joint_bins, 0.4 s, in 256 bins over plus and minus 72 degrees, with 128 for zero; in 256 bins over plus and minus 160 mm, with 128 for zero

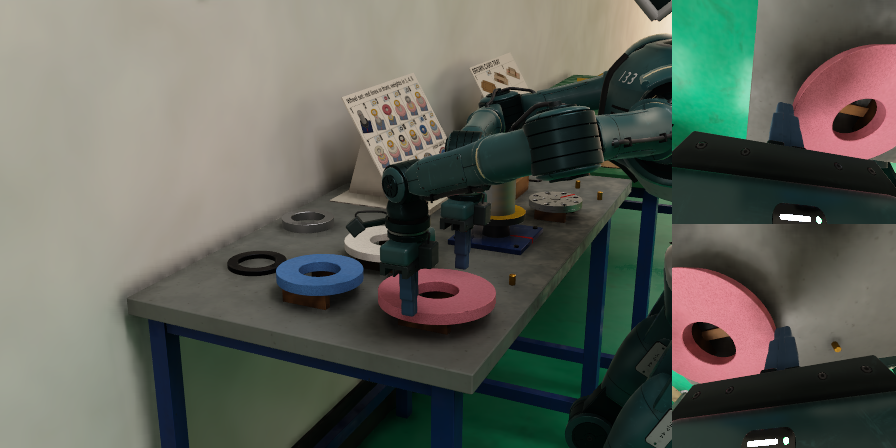R joints 77 -1 -89 87 -104 88 101, 383 105 63, 1 3 -100, -22 -97 -3, 0. L joints 105 62 -123 104 -86 69 27, 433 327 63, -1 -3 -100, -21 -98 3, 0. Torso joints 420. Base. Camera 173 1563 620, 28 -91 -31, -96 -28 -3

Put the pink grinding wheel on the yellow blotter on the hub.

127 128 127 127 127 127 128 0 126 127 128 127 127 126 129 0 128 128 128 128
